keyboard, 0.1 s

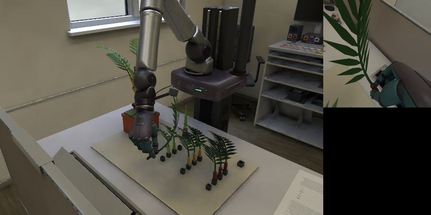R -27 495 658, 26 96 1, -34 10 -94, 1, tips 16 35 124, 16 57 125, 7 45 63, -10 42 56, -22 41 51. Base. Camera 673, 0 45 89, 100 1 0

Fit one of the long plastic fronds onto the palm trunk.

> a19 r13 w12 k3 e2 j1 x1
